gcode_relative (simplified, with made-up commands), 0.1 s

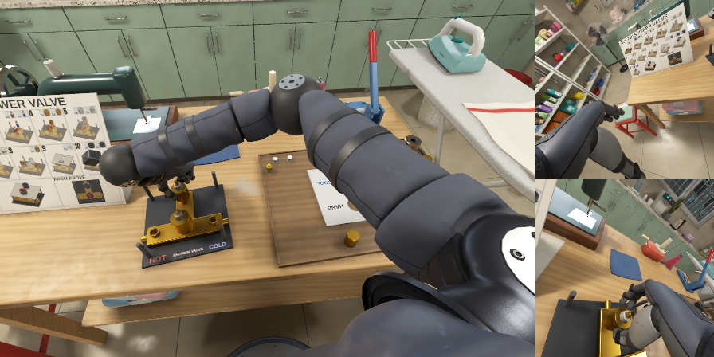R 576 -35 87, 0 0 -100, 70 -72 0, 41, tips 13 18 124, 24 74 125, 5 75 125, -10 43 56, -22 42 51. L 291 466 313, 0 0 -100, -98 -18 0, 96, tips 15 12 123, 21 -106 124, 4 -106 125, -13 -107 122, -28 -104 102. Base. Head -30 50. Camera 116 -39 594, 56 -32 -77, -50 -87 0

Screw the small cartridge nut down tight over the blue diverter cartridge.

T1 G91 G1 X0.0 Y0.0 Z0.0 A-0.5 B-0.1 C11.0 S41.7
T1 M100 (thumb) 1.0 -0.8 0.0
T1 M100 (ring) 0.2 -1.3 2.1
